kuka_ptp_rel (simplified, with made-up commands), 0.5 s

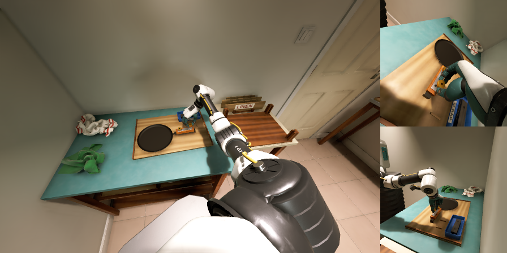R joints 38 34 63 65 -99 -79, 505 -409 894, 0 0 -100, 32 95 0, 17, tips 16 30 124, 24 62 125, 6 61 125, -10 43 56, -22 42 51. Torso joints 391. Base. Head -38 47. Camera 61 -55 1493, 53 -42 -74, -62 -79 1

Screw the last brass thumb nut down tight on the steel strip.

PTP_REL {A1 3.05, A2 -1.61, A3 -5.70, A4 -2.66, A5 -1.89, A6 -7.29}
GRIP(1.7)
SET_thumb({thumb_x 0.4, thumb_y 6.1, thumb_z -2.3})
SET_index({index_x 0.2, index_y -3.6, index_z -1.8})
SET_middle({middle_x 0.1, middle_y -3.0, middle_z -2.0})
